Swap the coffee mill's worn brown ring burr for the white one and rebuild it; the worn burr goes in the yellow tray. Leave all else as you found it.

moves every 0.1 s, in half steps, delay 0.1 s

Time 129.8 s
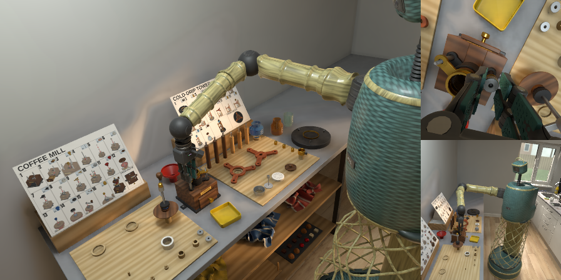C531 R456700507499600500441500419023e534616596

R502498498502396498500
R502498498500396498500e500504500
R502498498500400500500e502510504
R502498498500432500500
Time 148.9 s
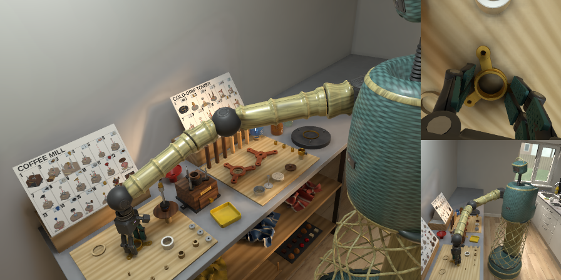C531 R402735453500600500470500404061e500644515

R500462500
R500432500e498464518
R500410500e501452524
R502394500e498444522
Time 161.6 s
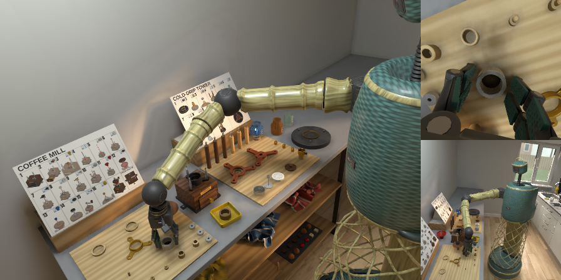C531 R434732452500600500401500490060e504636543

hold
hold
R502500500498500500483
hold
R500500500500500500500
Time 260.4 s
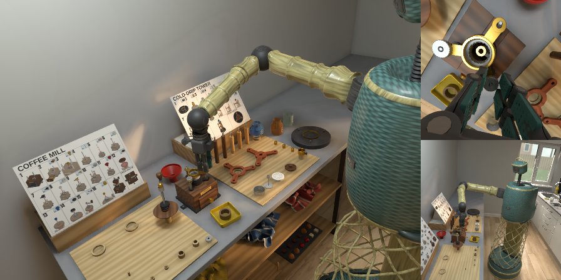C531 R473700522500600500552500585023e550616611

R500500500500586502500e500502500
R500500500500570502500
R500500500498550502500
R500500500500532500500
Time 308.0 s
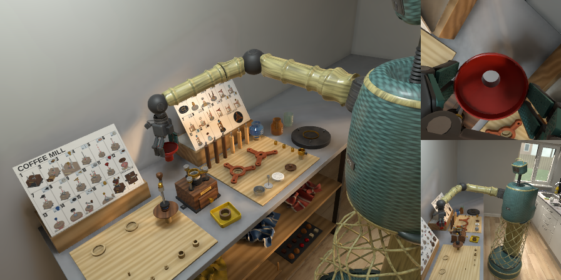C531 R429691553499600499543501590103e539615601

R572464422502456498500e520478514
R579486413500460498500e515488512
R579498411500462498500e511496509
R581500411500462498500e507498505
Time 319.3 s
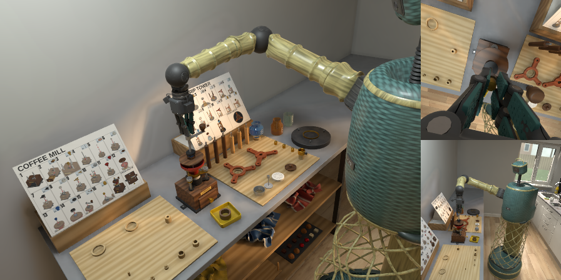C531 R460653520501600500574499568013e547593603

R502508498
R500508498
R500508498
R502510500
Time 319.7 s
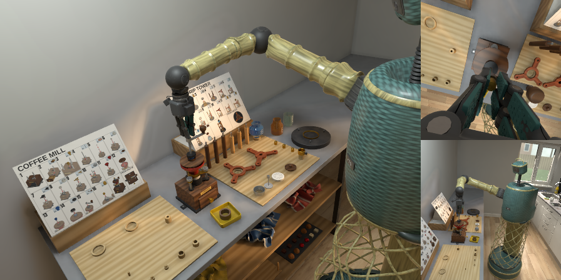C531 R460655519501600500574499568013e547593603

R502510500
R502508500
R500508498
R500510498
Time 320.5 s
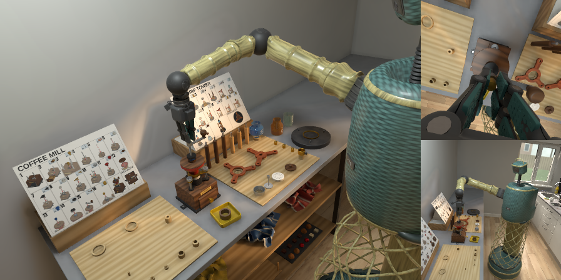C531 R460660519501600501574499568013e546595603

R500510500
R502510498
R502510498
R502510500
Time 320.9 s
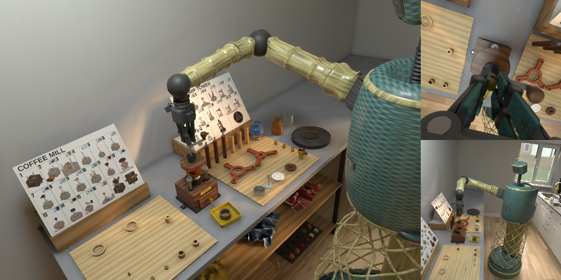C531 R460663519501600500574499568013e546596603

R502510500
R500510498
R500510498
R500510498
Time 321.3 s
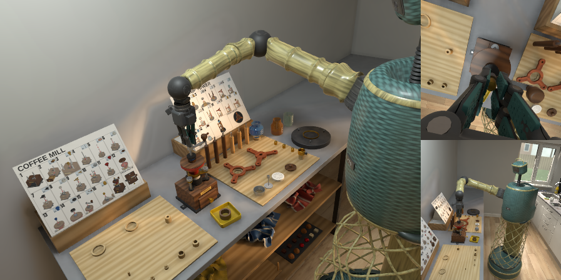C531 R460665520501600500574499568013e546597603

R502508498
R502508500
R502508500
R502510498
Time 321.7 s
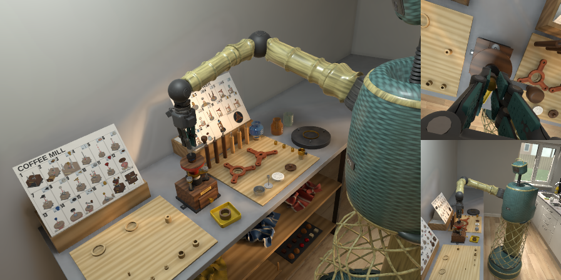C531 R460668520501600500574499568013e546598603

R502510498e496508498
R502510498e496508498
R500510500e498508500
R500510500
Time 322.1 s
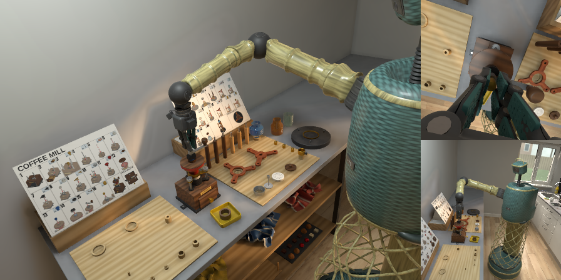C531 R460670519501600500574499568013e545599603

R502510500
R502508498
R502510498
R500510500
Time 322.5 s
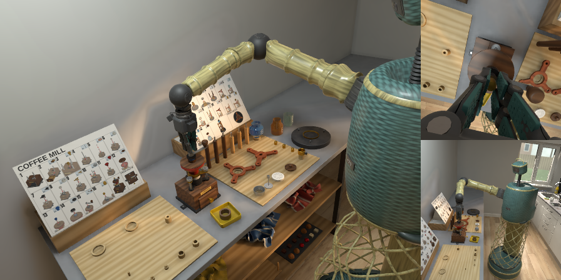C531 R460673519501600500574499568013e545600604

R500508500
R500498498
hold
hold
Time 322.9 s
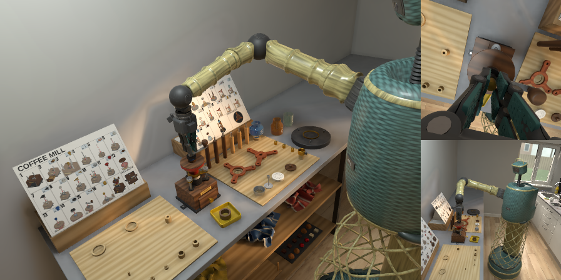C531 R460674519501600500574499568013e545600603

R502498500
hold
hold
hold
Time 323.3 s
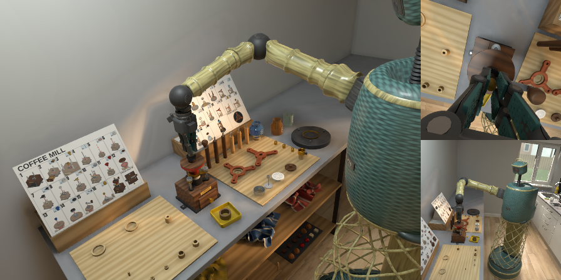C531 R460673519501600500574499568013e545600603

R500500498502500500540
R502500500502500500540
R502500500500500500540
R500500498500500500531
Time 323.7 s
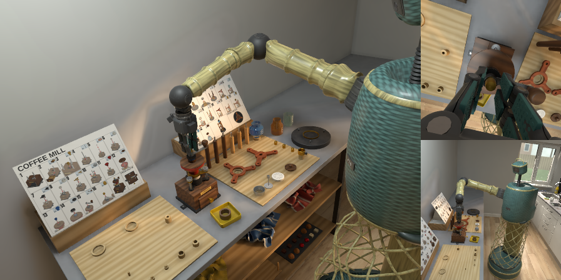C531 R461674520501600501574499567037e545600603

hold
hold
R502496500
R502482500
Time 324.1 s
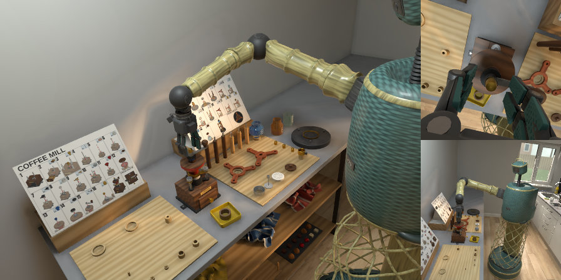C531 R460674519501600501574499568056e545600603

R500468500
R500454498
R504444496e506482499
R509428489e508482501
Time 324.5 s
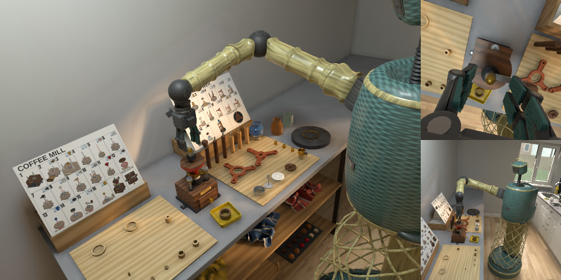C531 R460666520501600501574499568056e546597603

R516422482498500500500
R527426471
R532440464
R529458467
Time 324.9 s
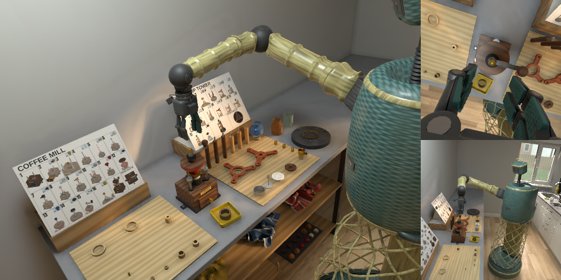C531 R465651515500600500574500568056e548592603

R518476478500500500500
R509490489
hold
R500498500500500500500
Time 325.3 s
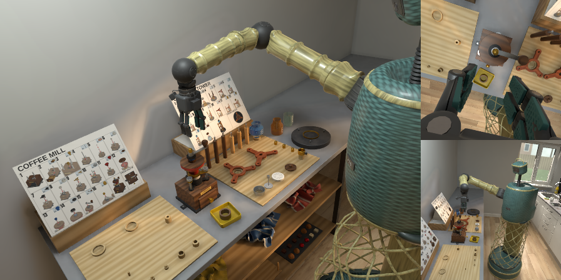C531 R468646511500600500574500568056e548588601

hold
hold
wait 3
R502500498
hold
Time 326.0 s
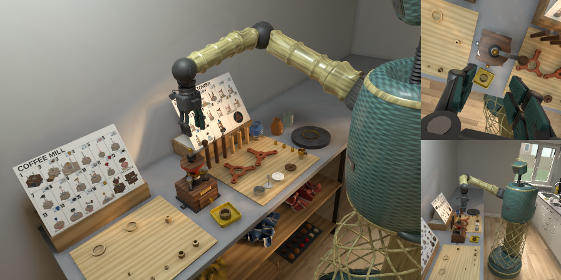C531 R468646511500600500574500568056e548588601

hold
hold
hold
hold
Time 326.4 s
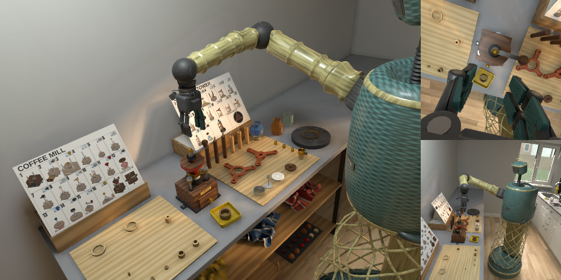C531 R468646511500600500574500568056e548588601

hold
hold
hold
hold
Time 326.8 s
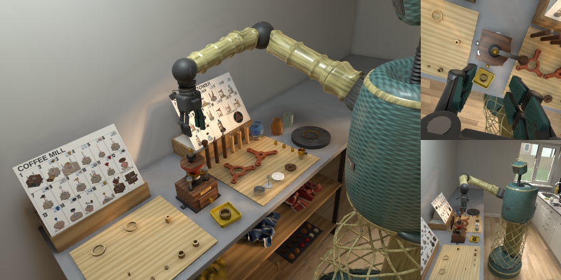C531 R468646511500600500574500568056e548588601

done
